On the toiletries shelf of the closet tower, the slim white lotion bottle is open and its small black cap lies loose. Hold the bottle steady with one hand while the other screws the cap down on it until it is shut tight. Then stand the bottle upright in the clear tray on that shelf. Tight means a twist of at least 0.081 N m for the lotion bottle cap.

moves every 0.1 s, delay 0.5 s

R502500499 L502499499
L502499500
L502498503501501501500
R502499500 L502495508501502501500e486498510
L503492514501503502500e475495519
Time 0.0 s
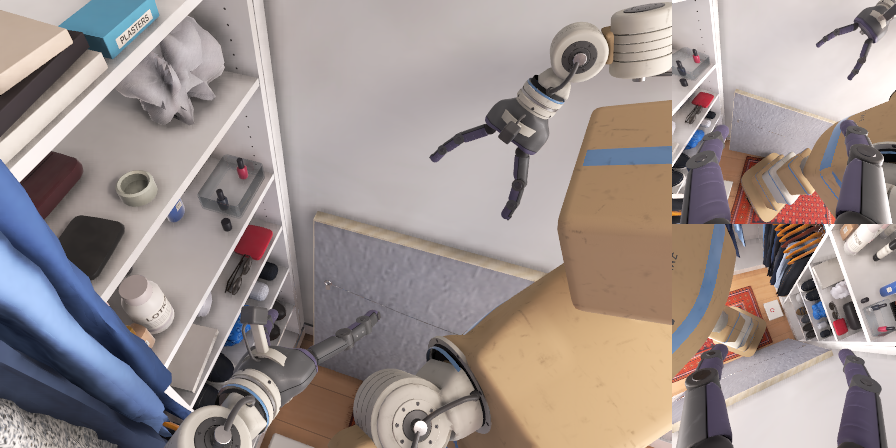C554 R558640375460590482428481566126t500426646i500574647e647572376 L496638315538550578590461481126t500575646i500426647e479652226

L503489519502504503500e469493526
L505487523502504505500e467487531
L507485526501504507500e464476537
L510482529500503509500e467467541
L512481529500502512500
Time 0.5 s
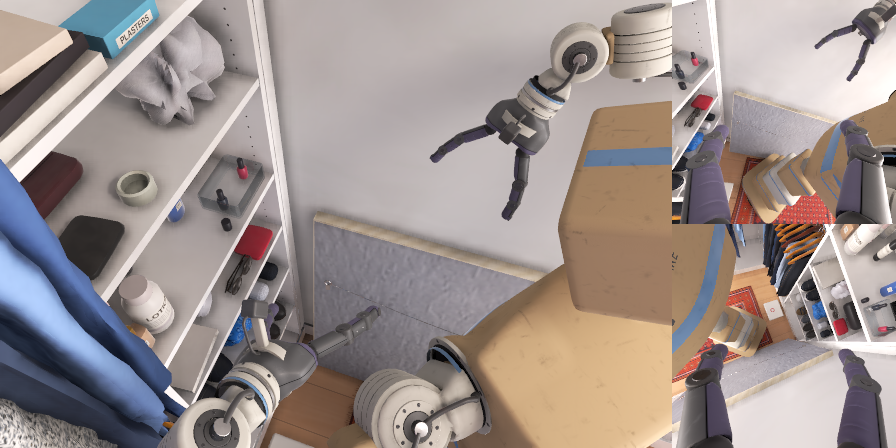C554 R558640375460590483428481566126t500426646i500574647e647572376 L496636319540550577590463477126t500575646i500426647e473650231

L514480527500500514500
L514480526501498516500e491448535
L513481523501495516500e501447527
L511482519502494517500e508449520
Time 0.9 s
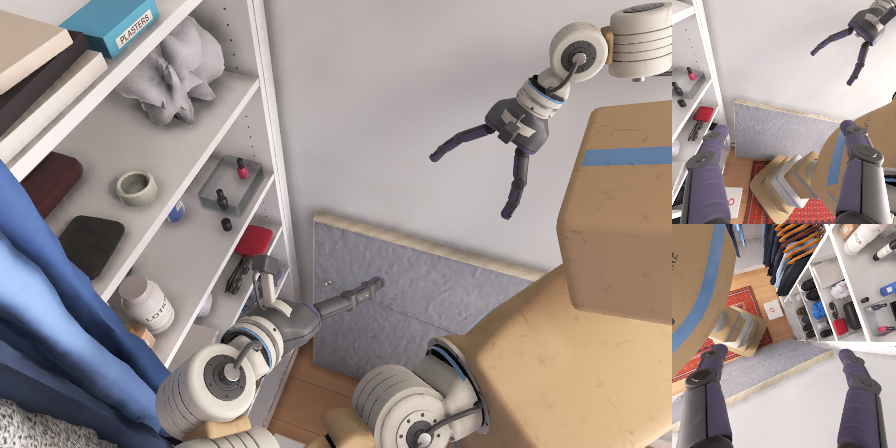C554 R558640375460590482428481566126t500426646i500574647e647572376 L498631329540552575592471472126t500575646i500426647e459641246

L510483515502493516500e512453518
L507485512502494513500e514461513
L505489508502495510500e513472508
L504492505502496508500e510481504
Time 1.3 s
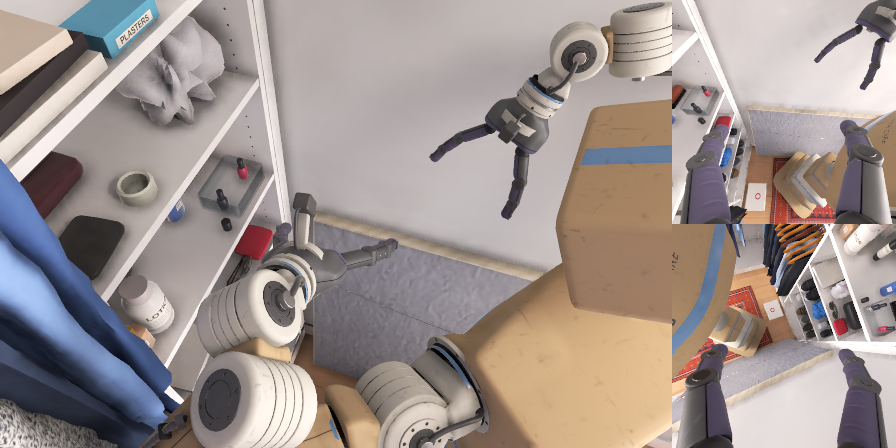C554 R558640375461590482427481566126t500426646i500574647e647572376 L503622341523560576597494476126t500575646i500426647e455620261

hold
L502498500
hold
hold
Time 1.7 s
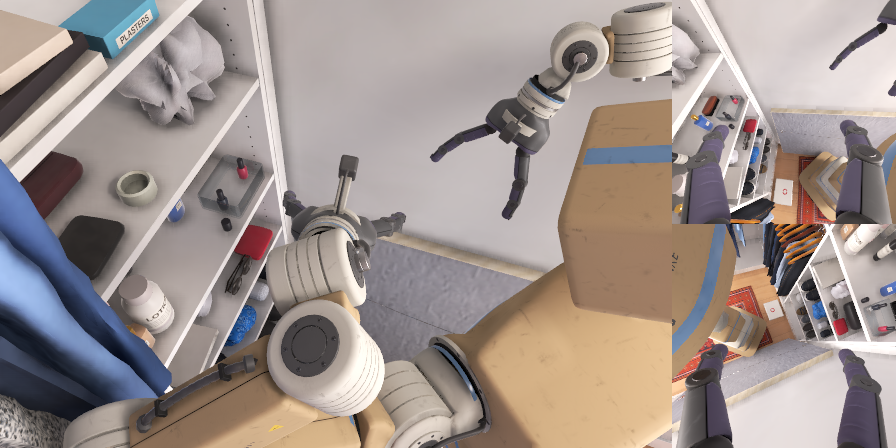C554 R558640375461590482427481566126t500426646i500574647e647572376 L504617346506561579598512484126t500575646i500426647e461603266

hold
hold
L503499499
L504499498
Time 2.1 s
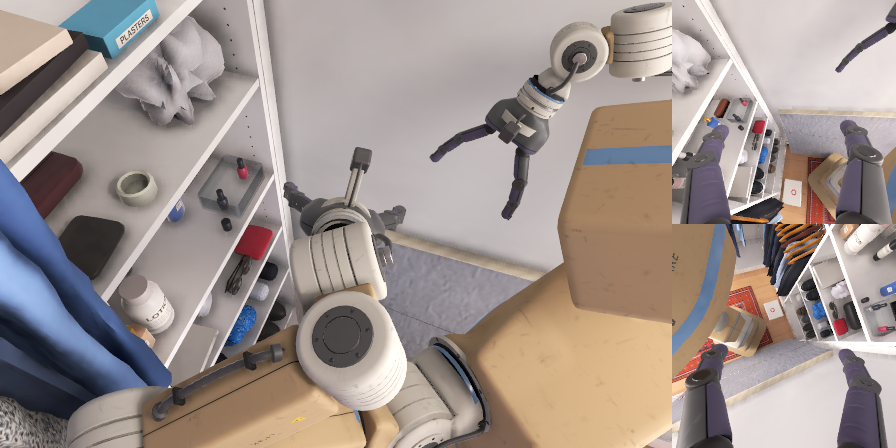C554 R558640375461590482427481566126t500426646i500574647e647572376 L504616346504560580598514485126t500575646i500426647e462600267

L505499498
L504499499
hold
hold
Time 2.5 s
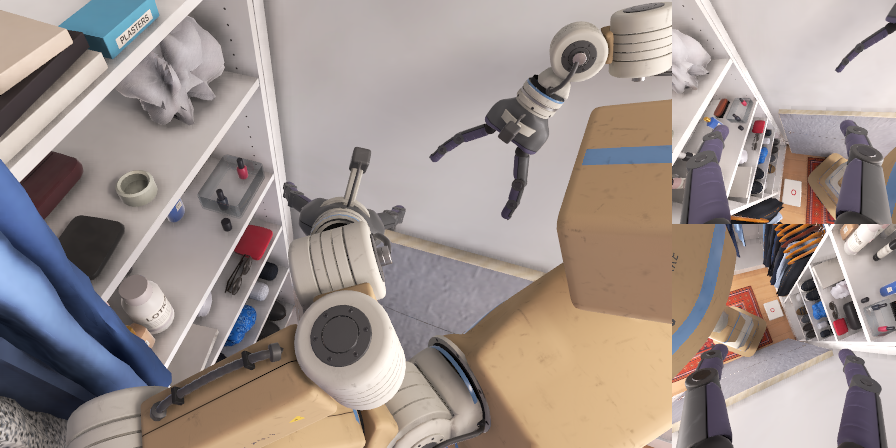C554 R558640375460590482427481566126t500426646i500574647e647572376 L504616346504560580598514485126t500575646i500426647e462600267

R502501499 L502500499
R502505499e500507506 L502504499e497505508
R502512499e501518511 L502512499e497513510
R502520500e500526513 L502521500e498521505
R502526500e499530514 L502526500e498525501
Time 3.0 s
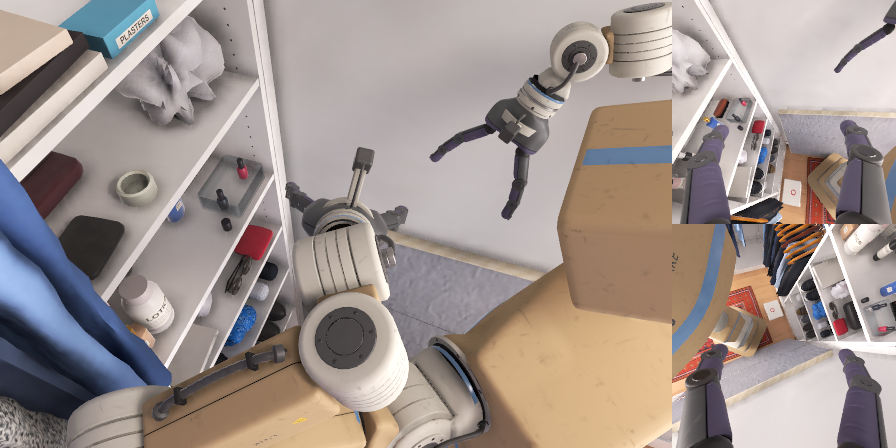C554 R558640375460590482427481566126t500426646i500574647e647572376 L505616346504560580598514485126t500575646i500426647e462600267

R502526499e499529513 L502526499e498525500
R502523498e499527510 L502522499e499523500
R502522499e499527508 L502522499e500522500
R502521499e499527508 L503521499e500522500
